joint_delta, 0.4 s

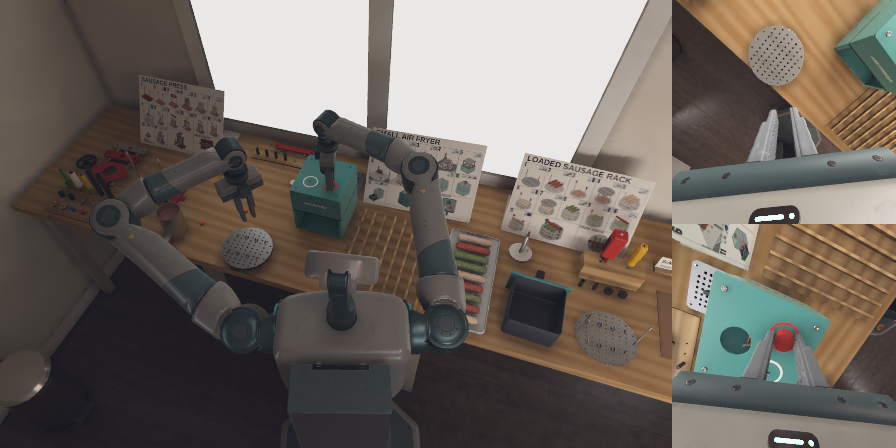R joints 105 0 -99 59 -72 90 -30, 699 60 238, 0 1 -100, -100 6 1, 33. L joints 125 56 -103 117 114 -96 94, 490 306 318, 0 0 -100, 55 -83 0, 21. Torso joints 669. Base. Camera -448 -35 1446, 62 5 -78, 3 -100 -4

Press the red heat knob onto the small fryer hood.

R489499496498495494499490 L499499500497499500498500 B500500500
